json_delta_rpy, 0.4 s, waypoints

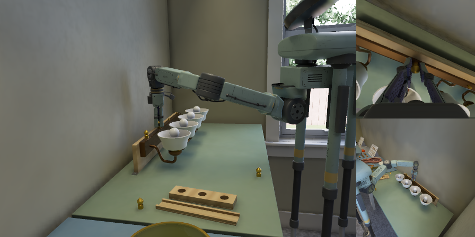R 779 -196 154, 1 -1 -100, 16 -99 1, 17. Base. Camera 678 1121 454, 0 -98 -21, -100 1 -5

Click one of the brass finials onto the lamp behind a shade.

{"arm": {"position": {"x": 0.9, "y": 0.2, "z": -20.3}, "rotation": {"roll": 0.4, "pitch": 0.7, "yaw": 0.0}, "grip": 0.09}, "base": {"forward": 0.0, "left": -0.2, "turn_left": 0.0}}
